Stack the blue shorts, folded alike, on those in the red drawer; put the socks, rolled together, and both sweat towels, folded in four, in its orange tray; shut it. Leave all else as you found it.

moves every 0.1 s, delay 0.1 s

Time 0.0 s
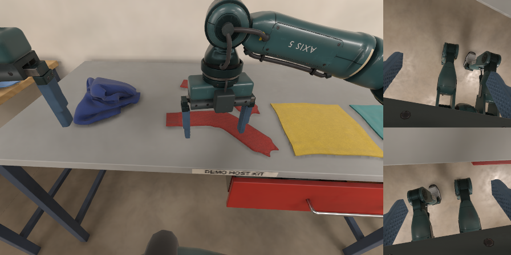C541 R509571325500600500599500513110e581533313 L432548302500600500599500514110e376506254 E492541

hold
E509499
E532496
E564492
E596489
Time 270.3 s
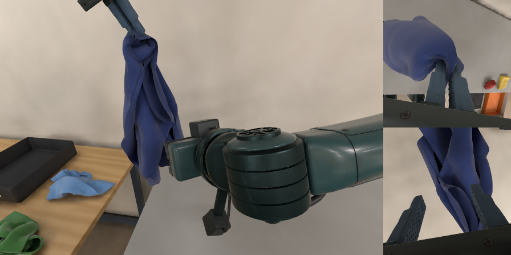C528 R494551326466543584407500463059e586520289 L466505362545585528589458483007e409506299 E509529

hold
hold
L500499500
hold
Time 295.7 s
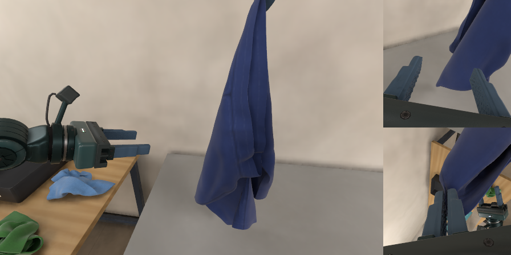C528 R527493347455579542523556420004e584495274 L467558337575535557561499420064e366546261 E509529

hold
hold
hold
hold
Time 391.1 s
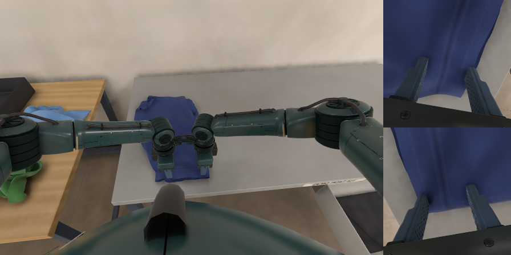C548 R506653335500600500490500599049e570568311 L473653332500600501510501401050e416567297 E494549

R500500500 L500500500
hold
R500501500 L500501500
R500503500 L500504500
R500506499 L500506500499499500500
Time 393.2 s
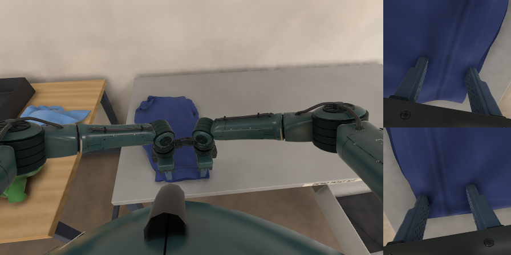C548 R506656336499600501489499599049e569570311 L473656332500600500511500401050e417569297 E494549

R500503500499500500490 L500504500500500500490
R501503499499500499490 L500503500500500500490
R501504499499500499490 L500503500500500500490
R501504499499500500490 L500504500501500500490
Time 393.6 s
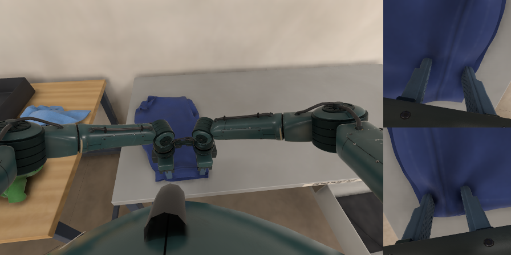C548 R506656336500600500489500599031e569570311 L473656332500600499512499401036e417569297 E494549

L500504500501500500492
R501504499499501500497
hold
R500501501500500500500 L500501501500500500500
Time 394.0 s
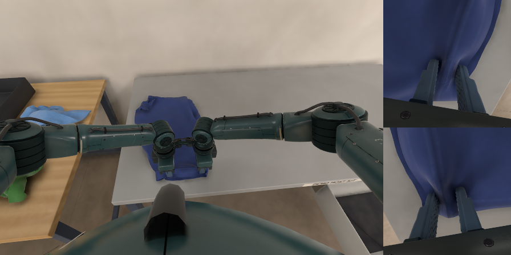C548 R505656336499600500489500599024e569570311 L473656332500600500512500401024e417569297 E494549

hold
hold
hold
hold
R500501500500500500490 L500501500500500500490
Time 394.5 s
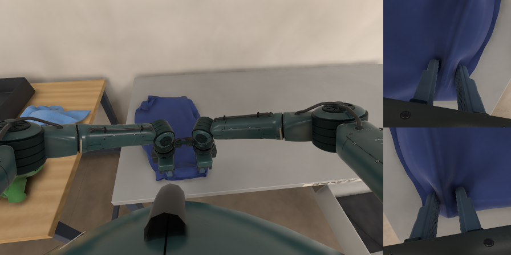C548 R505656336499600500489499599023e569570311 L473656332500600499512499401024e417569297 E494549

R500502500500500500490 L500502500500500500490
R501503500500500500490 L500503501500500500490
R501503500499500500493 L500503501500500500493
R501503500499500500493 L499503500500500500493
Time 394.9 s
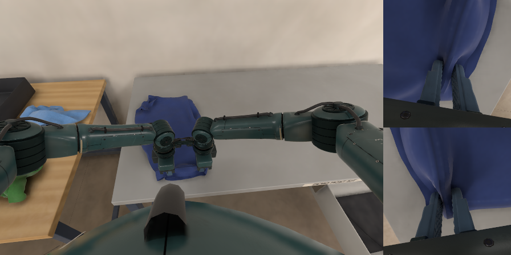C548 R505656336499600501489499599011e569570311 L474656332500600499512499401014e417569297 E494549

R501504500500500499495 L499504500500500500493
R501504499500500499495
L500504501500500500494
L500504501501500500495
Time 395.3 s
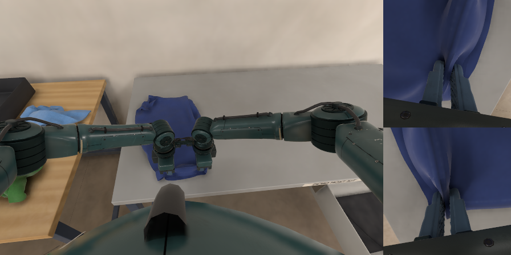C548 R505656336499600501489499599008e568570311 L474656332500600499512499401011e417569297 E494549

L499503500501500500495
L499504500500500500495
hold
hold
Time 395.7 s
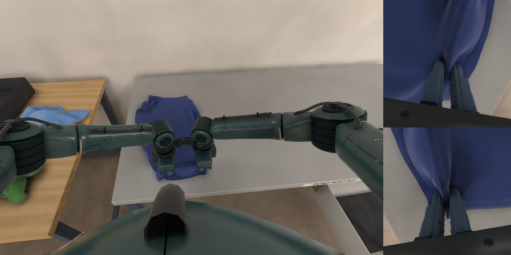C548 R505656336499600501489499599008e568570311 L474656332501600499512499401010e417569297 E494549

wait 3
R501499500 L499499501500501501500
R502494500499501500500 L499494501
R502490500 L499490501501501501500
R501486500 L498485502
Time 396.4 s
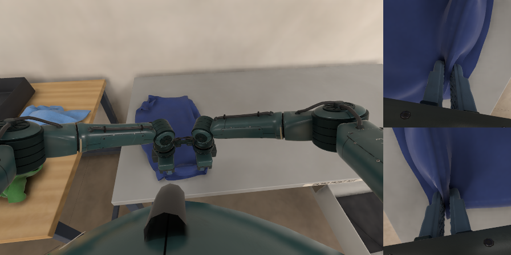C548 R506654336499600500489500599008e570568310 L473654332500600499511500401010e416568297 E494549

R500483501 L499482503500501500500
R500481503 L499481504
R500478505 L499478506
R500475507 L499475507
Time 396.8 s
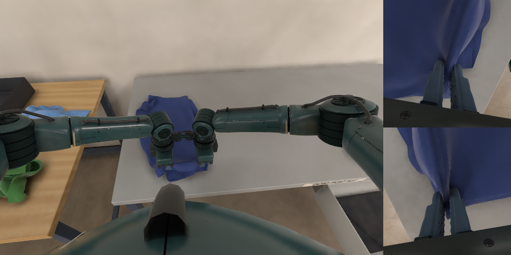C548 R506646337499600500489500599008e572565312 L473646334500600500510500401010e414563298 E494549

R500471509 L498472509
R500469511 L498470511e498482505
R499466513500501499500e499480506 L498467512
R499467512 L498467511
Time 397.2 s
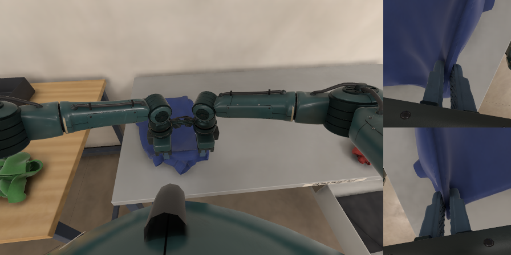C548 R505633341499600500490500599008e572557314 L472633338500600500510500401010e413556299 E494549

R499479508 L499479507
hold
R501500500 L500500500
L500500500
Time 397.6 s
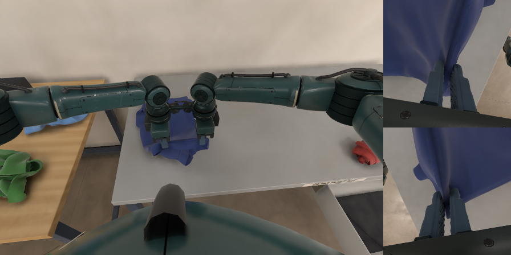C548 R505626344500600500490500599008e572555314 L472626340500600500510500401010e412553300 E494549

hold
hold
R507503499 L507503499
R514507497 L515507497
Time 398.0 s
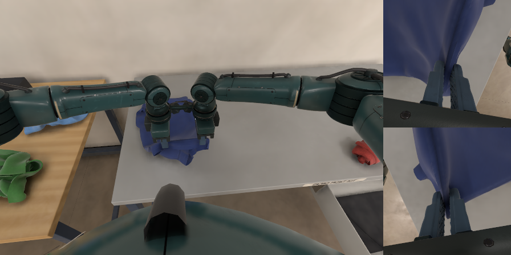C548 R505626344500600500490500599008e573555314 L472626340500600500510500401010e413554300 E494549

R517508497 L518508496
R516508497500499500500 L517508497
R516508497 L516509497
R516509497 L515509497
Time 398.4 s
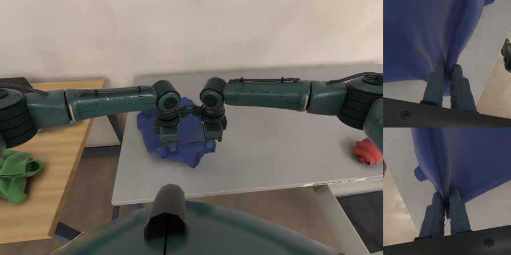C548 R512630342500600500489500599008e579556312 L480630339500600500510500401010e420556302 E494549

R515509497 L516509497
R515510497 L515510497
R515510498 L515510497
R514510498 L515510497
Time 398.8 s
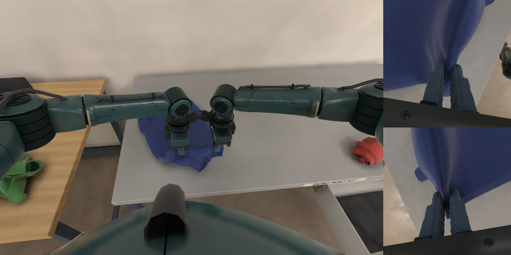C548 R519634341500600500489500599008e584558309 L487634338500600500510500401010e426559302 E494549

R514511497 L514511498
R514512498 L514512498
R514512498 L514512497500499499500
R514512498 L514512497
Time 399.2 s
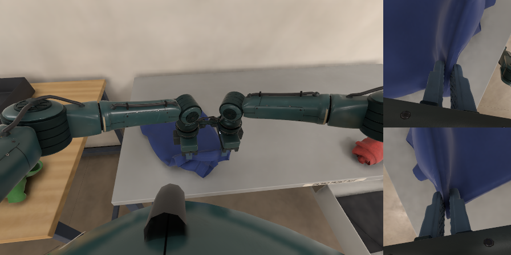C548 R526639340500600500489500599008e588560307 L493639337500600500510500401010e432563302 E494549

R513512498e507500496 L514513498
R514512498 L514512498
R514512498 L514512498
R515512498 L514512498e517503499
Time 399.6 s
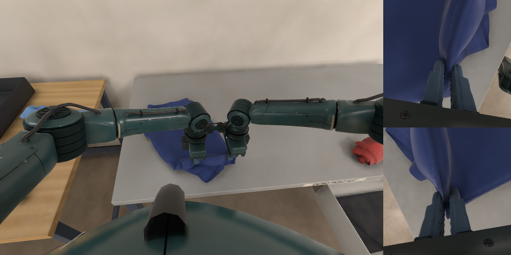C548 R532645339500600500489500599008e592561305 L499645336500600500511500401010e439567301 E494549

R515511498 L514511498e517503498
R515511498 L514510498
R515511498 L515511498
R514511498 L514510498
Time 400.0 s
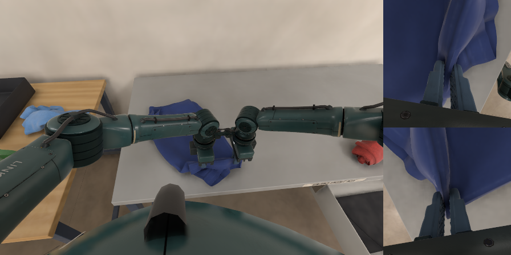C548 R538650339500600500489500599008e595562302 L506650335500600500511500401010e447569300 E494549

R508507499 L508506498
L502502500
hold
L500500500
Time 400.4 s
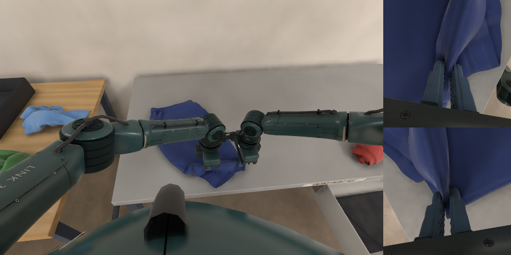C548 R541652338500600500489500599008e596563301 L509652335500600500511500401010e449570299 E494549

R501500499 L500500499
R501500494 L500501494
R502500489 L501501489
R502501486 L502501486
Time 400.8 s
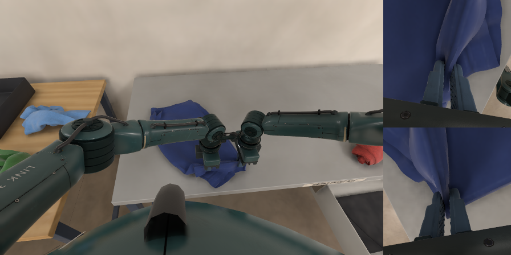C548 R541652337500600500489500599008e597562300 L509652333500600500511500401010e448570299 E494549

R502501486 L501500486
R502501486 L501501486
R502501486 L501501487
R502501486 L502501486
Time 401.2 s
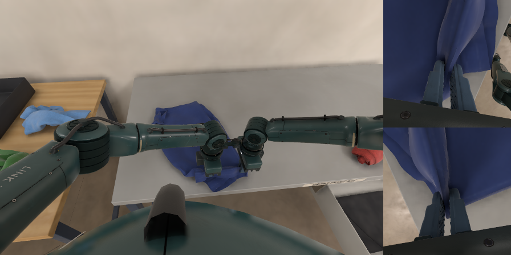C548 R542653331500600500489500599008e600563298 L510653327500600500511500401010e446571299 E494549

R502500487 L502501486
R502500486 L501501486
R502501486 L501501486
R502501487 L502501486e501498502
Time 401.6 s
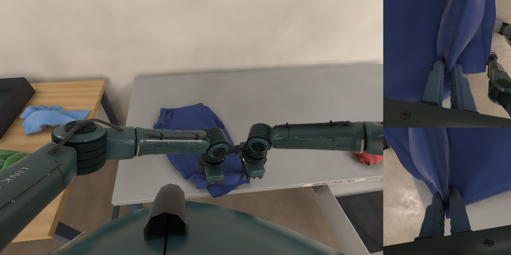C548 R543653324500600500489500599008e603563296 L510653321500600500511500401010e444572299 E494549

R502501488 L502501488e500498501
R502500492 L501500493
hold
R500500500 L500500500500500501500
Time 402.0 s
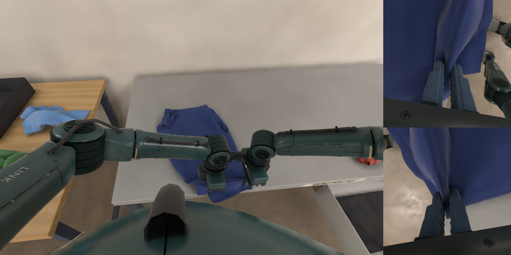C548 R544653320500600500489500599008e604563294 L511653317500600500511500401010e444571299 E494549

L500500500
hold
hold
hold
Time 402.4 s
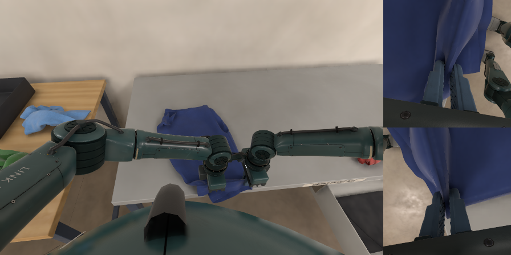C548 R544653320500600500489500599008e604563294 L511653317499600500511500401010e445571299 E494549

R503500501499501506500 L503500501
R506500501498501511500 L506500501
R507500501498500513500 L508500501
R507500502499500513500 L508500502
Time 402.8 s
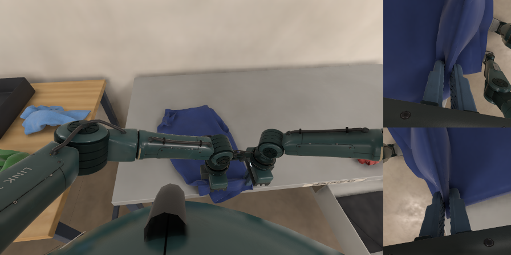C548 R545653321487599498489501599008e609561290 L513653317499600500511500401010e447571299 E494549

R507500502499500513500 L507500502
R506499502499500513500 L507500501
R507499502498500513500 L507500501
R507499501498500513500 L507500502
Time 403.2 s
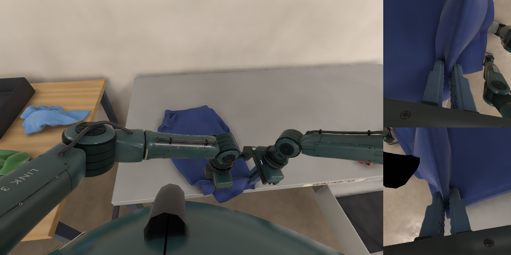C548 R549653322465594496489501599008e614560284 L517653318499600500511500401010e450572298 E494549

R507498502499500513500 L507500502500500499500
R508498502499500513500 L507500501
R508498502498501513500 L507499502
R508498502498501513500 L507500502
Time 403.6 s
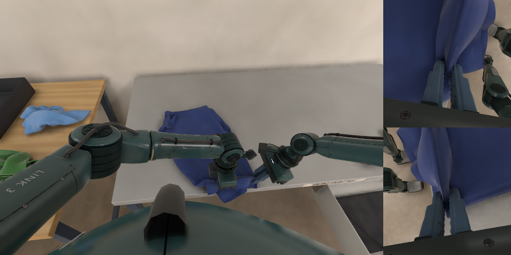C548 R551652323448585494490501599008e617561279 L520653319501600500511500401010e453572297 E494549

R508498502499500513500 L506500502
R507498502499500512500 L506500502
R505498501499500508500
hold
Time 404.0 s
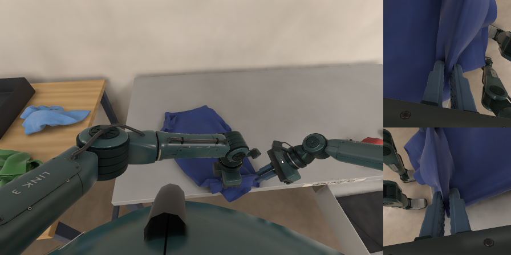C548 R553652323436577493490500599008e618564276 L523653320501600500511500401010e456572297 E494549

hold
hold
R500500500500500497540e500495504
R499500500501500493540
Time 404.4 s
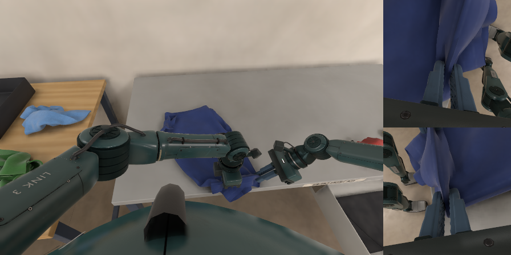C548 R553652323438578493490500599014e618563276 L522653320501600500511500401010e456572297 E494549

R498500500501499495535
R498500499
R499500499500500500500
hold
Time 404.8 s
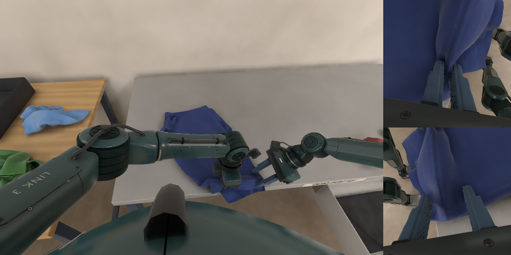C548 R553651323441581494489500599049e618561277 L522653320500600500511500401010e456572297 E494549

R500500500
hold
R501498500500500499500
R508486499500500494500
R516474498501500488500
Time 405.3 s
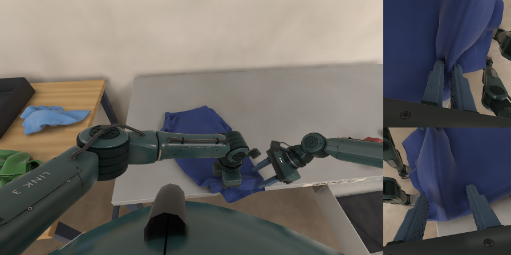C548 R554650323443582494489500599049e619559276 L522653320500600500511500401010e456572297 E494549

R518473497502500486500
R517479497503501487500
R516486497506502488500
R515490496510502489500
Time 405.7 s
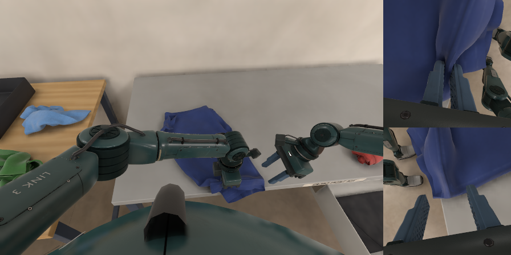C548 R561640322460592499491497600049e624551271 L522653320500600500511500401010e456572297 E494549

R514491496512502490500
R514491495512502491500
R514493493511502491500
R513494492511502491500
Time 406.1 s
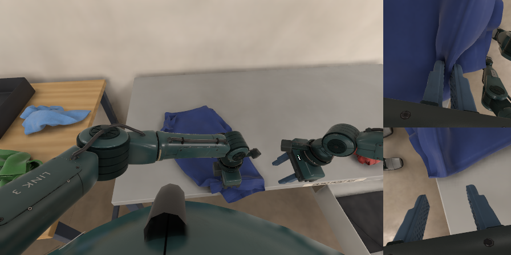C548 R568636320474595516492481598049e627546263 L522653320500600500511500401010e456572297 E494549

R512495490512502490500
R512495489512502490500
R512496488512503491500
R510497489511503491500
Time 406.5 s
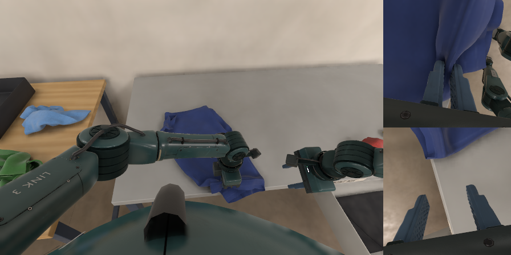C548 R573633315489593534492465593049e629543255 L522653320500600500511500401010e456572297 E494549

R506498493507501494500
hold
hold
hold
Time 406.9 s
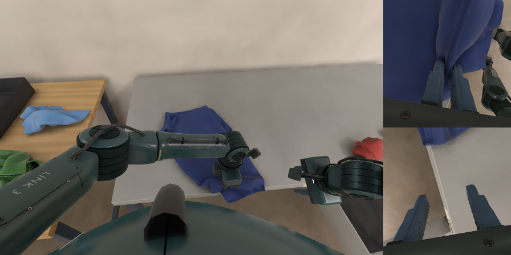C548 R575633312496591542490458590049e630543254 L522653320500600500511500401010e456572297 E494549

hold
R498500501 L499500501 B499499500
L498500501 B499498500
R497500502 L497500502 B498497500
R496500502 L497500502 B498497500
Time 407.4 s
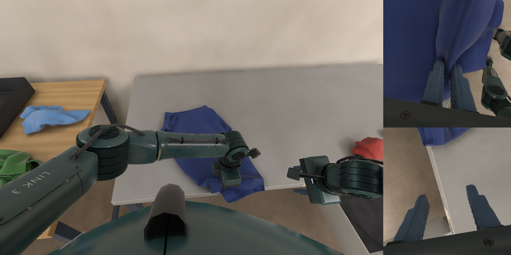C548 R575633313496591542490458590049e630543255 L522653320500600500511500401010e456572297 E494549

R495500503 L495500503 B497496500
R494500503 L494500503 B496495500
R494500504 L494500504 B496494500
R493500504 L493500504 B496493500
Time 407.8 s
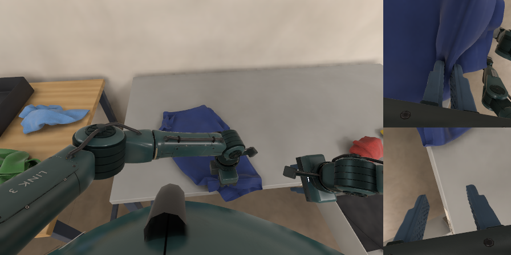C548 R572633314496591542490458590049e629545257 L519653321500600500511500401010e454572297 E494549

R492500505 L492500505 B495492500
R491500505 L491500505 B494491500
R490500504 L490500505 B493491500
R490500505 L490500506 B493490500
